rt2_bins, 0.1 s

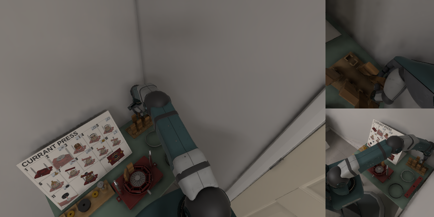R 720 18 61, -36 -23 -90, 85 31 -42, 9, tips 17 26 106, 19 57 108, 6 43 72. Base. Camera 14 143 875, 64 -26 -72, -38 -93 0

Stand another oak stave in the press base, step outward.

0 129 128 128 128 128 128 239 128 128 128 128 128 128 128 128 127 128 128 128
